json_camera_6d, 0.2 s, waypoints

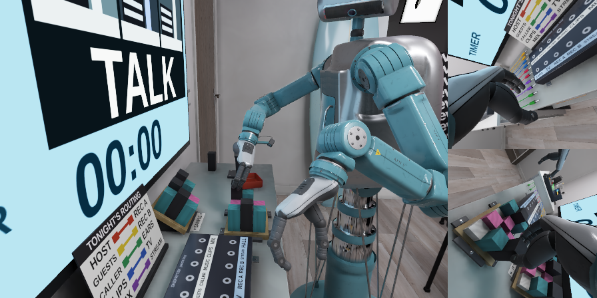R 46 113 947, -33 90 27, -8 26 -96, 30, tips 15 24 124, 20 68 125, 4 69 125. L 137 187 501, 11 99 -7, 96 -9 27, 58, tips 15 -10 124, 21 -83 125, 4 -84 125. Base. Camera 482, -1 -96 -27
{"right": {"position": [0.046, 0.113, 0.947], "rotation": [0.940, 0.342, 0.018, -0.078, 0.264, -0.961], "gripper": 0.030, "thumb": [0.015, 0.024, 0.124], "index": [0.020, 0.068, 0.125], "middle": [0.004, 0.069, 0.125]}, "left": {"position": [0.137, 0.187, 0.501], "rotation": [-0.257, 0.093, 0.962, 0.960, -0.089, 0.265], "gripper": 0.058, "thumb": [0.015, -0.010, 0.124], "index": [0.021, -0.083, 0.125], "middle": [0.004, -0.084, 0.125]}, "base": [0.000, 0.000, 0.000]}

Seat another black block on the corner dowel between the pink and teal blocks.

{"right": {"position": [0.046, 0.119, 0.950], "rotation": [0.938, 0.346, 0.006, -0.091, 0.263, -0.960], "gripper": 0.016, "thumb": [0.018, 0.053, 0.114], "index": [0.020, 0.049, 0.119], "middle": [0.004, 0.058, 0.122]}, "left": {"position": [0.137, 0.187, 0.501], "rotation": [-0.257, 0.092, 0.962, 0.960, -0.089, 0.265], "gripper": 0.058, "thumb": [0.015, -0.010, 0.124], "index": [0.021, -0.084, 0.126], "middle": [0.004, -0.084, 0.125]}, "base": [0.000, 0.000, 0.000]}
